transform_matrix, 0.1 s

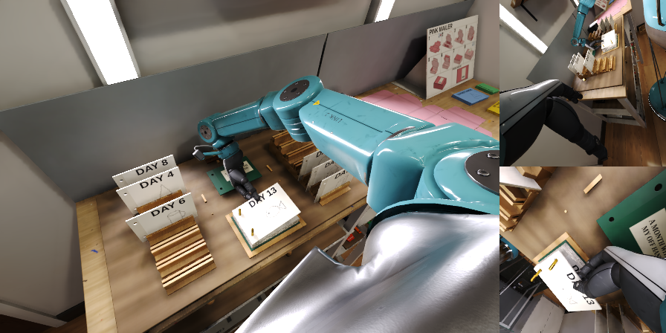R 369 -307 873, -99 2 -12, 12 -10 -99, 0, tips 17 42 123, 22 56 125, 5 54 124. L 361 330 1055, 0 0 -100, -49 87 0, 96, tips 15 12 123, 21 -106 124, 4 -106 125. Base. Head -42 48. Camera 118 -53 1388, 50 -45 -74, -67 -74 0
right matrix: 0.032 0.121 -0.992 0.369 0.995 -0.102 0.019 -0.307 -0.098 -0.987 -0.123 0.873; gripper: 0.000; thumb: 0.017 0.042 0.123; index: 0.022 0.056 0.125; middle: 0.005 0.054 0.124
left matrix: -0.870 -0.493 0.002 0.361 -0.493 0.870 0.000 0.330 -0.002 0.000 -1.000 1.055; gripper: 0.096; thumb: 0.015 0.012 0.123; index: 0.021 -0.106 0.124; middle: 0.004 -0.106 0.125
base: 0.000 0.000 0.000
head: -0.738 0.831

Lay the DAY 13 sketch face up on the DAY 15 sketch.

right matrix: 0.032 0.124 -0.992 0.370 0.995 -0.101 0.019 -0.307 -0.097 -0.987 -0.127 0.873; thumb: 0.017 0.059 0.116; index: 0.021 0.046 0.121; middle: 0.005 0.046 0.121
left matrix: -0.870 -0.493 0.002 0.361 -0.493 0.870 0.001 0.330 -0.002 0.000 -1.000 1.055
